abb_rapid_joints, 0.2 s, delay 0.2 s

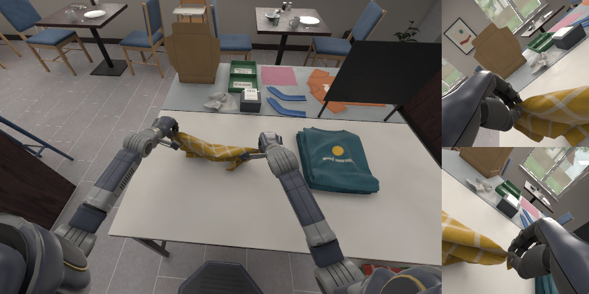R joints 31 18 -54 95 -9 -55 28, 568 -117 972, 31 1 -95, 95 3 31, 0, tips 15 44 121, 21 56 125, 3 57 124, -13 53 122, -28 55 109. L joints 60 36 -73 83 26 -32 9, 627 252 972, 41 -6 -91, -90 12 -42, 0, tips 16 -44 122, 21 -57 125, 5 -55 125, -12 -51 122, -28 -53 109. Torso joints 706. Base. Head 5 52. Camera 109 7 1560, 61 5 -79, 9 -100 0
T_ROB_R: MoveAbsJ [31.3,17.9,-54.2,95.2,-8.8,-55.1,28.1], vmax, fine, tool0;
T_ROB_R: g_MoveTo 0.0;
T_ROB_R: Set_thumb [15.2,43.7,121.3];
T_ROB_R: Set_index [21.0,56.3,124.5];
T_ROB_R: Set_middle [3.5,57.2,124.4];
T_ROB_R: Set_ring [-12.5,52.7,121.6];
T_ROB_R: Set_little [-28.1,54.8,109.5];
T_ROB_L: MoveAbsJ [59.7,35.6,-73.2,82.6,26.3,-32.0,8.6], vmax, fine, tool0;
T_ROB_L: g_MoveTo 0.0;
T_ROB_L: Set_thumb [15.7,-44.3,121.6];
T_ROB_L: Set_index [21.2,-56.9,125.4];
T_ROB_L: Set_middle [4.5,-55.1,124.7];
T_ROB_L: Set_ring [-12.3,-50.7,121.7];
T_ROB_L: Set_little [-27.7,-53.1,109.4];
Set_torso [705.6];
Set_base [0.0,0.0,0.0];
Set_head [5.0,51.9];

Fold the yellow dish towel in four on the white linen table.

T_ROB_R: MoveAbsJ [29.5,22.9,-52.5,97.9,-7.6,-57.8,29.3], vmax, fine, tool0;
T_ROB_R: g_MoveTo 0.2;
T_ROB_R: Set_thumb [17.4,55.7,116.3];
T_ROB_R: Set_index [20.3,46.3,120.5];
T_ROB_R: Set_middle [3.9,52.7,122.4];
T_ROB_R: Set_ring [-12.6,52.6,121.7];
T_ROB_R: Set_little [-28.0,54.7,109.5];
T_ROB_L: MoveAbsJ [56.9,40.4,-70.9,84.6,27.1,-34.1,12.0], vmax, fine, tool0;
T_ROB_L: g_MoveTo 0.2;
T_ROB_L: Set_thumb [17.6,-57.2,115.7];
T_ROB_L: Set_index [20.2,-44.6,120.6];
T_ROB_L: Set_middle [4.7,-50.8,122.5];
T_ROB_L: Set_ring [-12.3,-51.5,121.7];
T_ROB_L: Set_little [-27.6,-53.1,109.4];
Set_torso [706.5];
